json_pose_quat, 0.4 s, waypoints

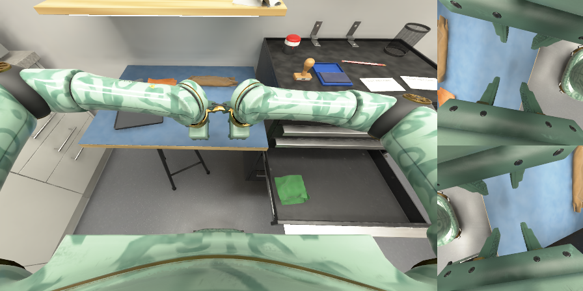R 480 -46 901, 40 13 -91, 91 1 41, 44. L 479 42 901, 40 -12 -91, -91 1 -41, 44. Base. Head 0 58. Camera 157 -1 1302, 53 0 -85, 0 -100 0
{"right": {"position": [0.480, -0.046, 0.901], "rotation": [0.101, 0.677, 0.703, 0.192], "gripper": 0.044}, "left": {"position": [0.479, 0.042, 0.901], "rotation": [0.106, -0.679, 0.701, -0.189], "gripper": 0.044}, "base": [0.000, 0.000, 0.000], "head": [-0.001, 1.013]}

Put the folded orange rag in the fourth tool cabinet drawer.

{"right": {"position": [0.481, -0.045, 0.901], "rotation": [0.101, 0.677, 0.704, 0.191]}, "left": {"position": [0.480, 0.043, 0.900], "rotation": [0.105, -0.679, 0.701, -0.189]}, "base": [0.043, 0.089, 0.001]}
